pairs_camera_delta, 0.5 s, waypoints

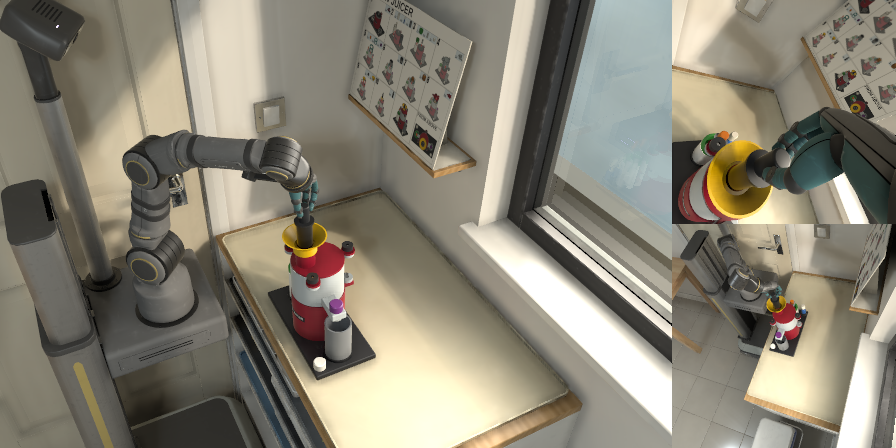R -66 -32 1345, -1 78 62, 41 -57 72, 17, tips 13 23 104, 18 53 106, 4 52 105. Base. Camera 1177, 0 -78 -62

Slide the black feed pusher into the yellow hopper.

position x=+0 y=+15 z=+12 rotation rx=+0.0 ry=-0.3 rz=+0.3 grip=-14 thumb thumb_x=+2 thumb_y=+16 thumb_z=-5 index index_x=-1 index_y=-12 index_z=-4 middle middle_x=+0 middle_y=-5 middle_z=-2 | base forward=+0 left=+0 turn_left=+0.0
